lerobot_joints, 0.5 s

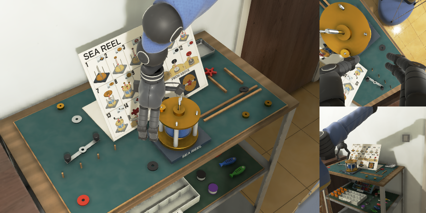R joints 117 15 -111 115 -67 18 63, 630 55 155, 0 0 -100, -59 81 0, 72, tips 0 -48 177, 15 47 178, -15 47 178. Torso joints 674. Base. Camera 54 594 1039, 49 -49 -72, -70 -72 1
{"j1.pos": 117.1, "j2.pos": 15.1, "j3.pos": -111.0, "j4.pos": 115.1, "j5.pos": -66.9, "j6.pos": 17.5, "j7.pos": 62.7, "grip.pos": 47, "thumb_x.pos": 0.0, "thumb_y.pos": -47.7, "thumb_z.pos": 176.8, "index_x.pos": 15.2, "index_y.pos": 46.6, "index_z.pos": 178.3, "middle_x.pos": -15.2, "middle_y.pos": 47.0, "middle_z.pos": 178.3, "t1.pos": 674.0, "forward.pos": 0.0, "left.pos": 0.0, "turn_left.pos": 0.0}

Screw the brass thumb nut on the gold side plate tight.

{"j1.pos": 117.0, "j2.pos": 17.7, "j3.pos": -112.4, "j4.pos": 113.5, "j5.pos": -67.3, "j6.pos": 17.7, "j7.pos": 58.2, "grip.pos": 47, "thumb_x.pos": 0.0, "thumb_y.pos": -48.1, "thumb_z.pos": 177.0, "index_x.pos": 15.2, "index_y.pos": 45.8, "index_z.pos": 178.1, "middle_x.pos": -15.2, "middle_y.pos": 46.9, "middle_z.pos": 178.4, "t1.pos": 674.0, "forward.pos": 0.0, "left.pos": 0.0, "turn_left.pos": 0.0}
